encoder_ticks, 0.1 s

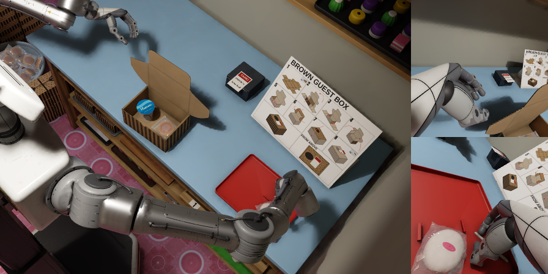R joints 55 71 -84 70 133 -37 -63, 626 -520 811, -4 -4 -100, 68 73 -6, 7, tips 17 34 122, 18 68 124, 7 47 80, -11 43 72. L joints 69 86 -91 121 46 -9 100, 621 241 1064, -1 -71 -71, -100 0 1, 27, tips 15 -29 134, 25 -72 135, 6 -73 135, -11 -73 131. Torso joints 771. Base. Camera -54 -621 2213, 42 29 -86, 67 -74 8
2679,2861,1095,2847,3558,1631,1326,7,17,34,122,18,68,124,7,47,80,-11,43,72,2835,3025,1011,3422,2576,1941,3188,27,15,-29,134,25,-72,135,6,-73,135,-11,-73,131,771,0,0,2048

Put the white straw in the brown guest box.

2698,2878,1074,2871,3567,1652,1352,7,17,34,122,18,68,124,7,47,80,-11,43,71,2837,3026,1010,3423,2578,1940,3188,27,15,-29,134,25,-73,135,6,-72,135,-11,-73,131,771,0,0,2048
